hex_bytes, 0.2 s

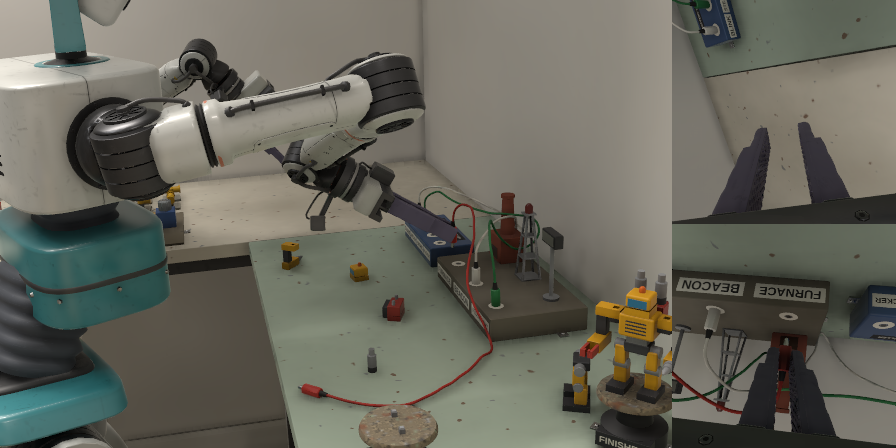R 155 454 1304, 85 52 4, -4 0 100, 12. L -109 394 1641, 61 77 17, -78 63 -5, 31. Base. Camera 1348, -2 31 95, 100 5 0

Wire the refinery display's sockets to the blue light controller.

8498068708097C2816FFF800800800800800800C2A800800800
